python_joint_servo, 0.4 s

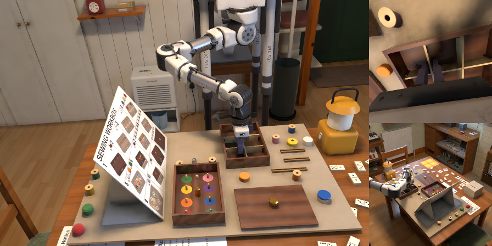R joints 66 88 -100 114 84 -82 -41, 678 -67 52, 0 0 -100, -100 -1 0, 14. Torso joints 618. Base. Camera 1575 -206 789, -83 -5 -56, 0 100 -9
arm.servo_j([1.151, 1.528, -1.738, 1.997, 1.462, -1.434, -0.724])
arm.gripper.move(0.014)
torso.move(0.618)
base.move(0.000, 0.000, 0.000)

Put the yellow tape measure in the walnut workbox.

arm.servo_j([1.153, 1.568, -1.703, 2.010, 1.512, -1.450, -0.720])
torso.move(0.617)
